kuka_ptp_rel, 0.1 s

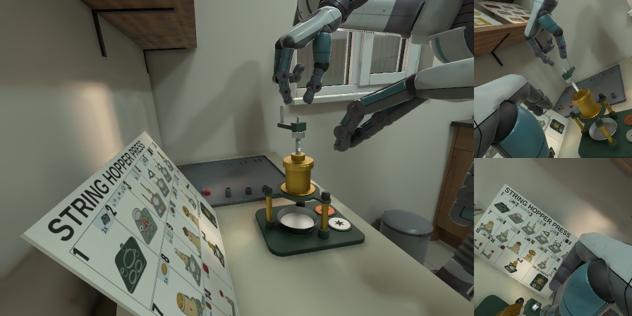R joints 129 41 -104 130 61 -76 84, 596 -33 327, 7 -4 -100, 98 17 7, 13, tips 22 35 153, 23 81 155, 8 55 93. L joints -18 110 14 133 44 2 41, 535 192 235, 26 -36 -90, -51 73 -45, 119, tips 21 14 152, 30 -130 154, 6 -130 154. Torso joints 515. Base. Camera 742 435 344, -1 -95 -30, -100 4 -7

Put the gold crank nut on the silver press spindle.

R: PTP_REL {A1 0.06, A2 0.04, A3 0.09, A4 0.08, A5 0.11, A6 -0.08, A7 -0.01}
R: GRIP(12.4)
